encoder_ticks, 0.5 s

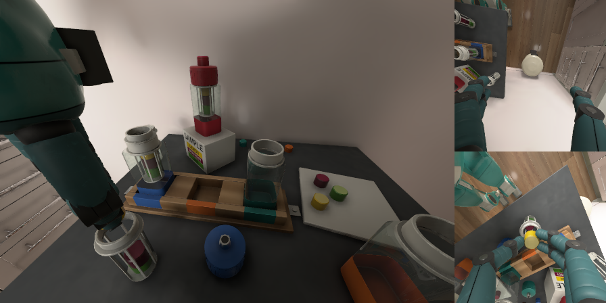R joints 102 12 -78 100 90 -84 53, 282 130 135, 0 1 -100, 57 82 1, 17, tips 0 -17 145, 12 16 147, -12 18 147. L joints 88 90 -59 92 104 -104 -64, 439 421 317, 1 0 -100, -1 100 0, 126, tips 0 75 145, 12 -74 147, -12 -74 147. Torso joints 480. Base. Head 4 33. Camera 197 6 255, 84 5 -55, 6 -100 0
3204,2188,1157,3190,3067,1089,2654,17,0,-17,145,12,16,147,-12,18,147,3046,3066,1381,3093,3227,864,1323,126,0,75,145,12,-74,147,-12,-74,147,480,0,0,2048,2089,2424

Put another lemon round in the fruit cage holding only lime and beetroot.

3189,2182,1141,3189,3049,1100,2656,2,0,-13,144,12,13,145,-12,14,146,3046,3066,1381,3093,3227,864,1323,126,0,75,145,12,-74,147,-12,-74,147,480,0,0,2048,2089,2424
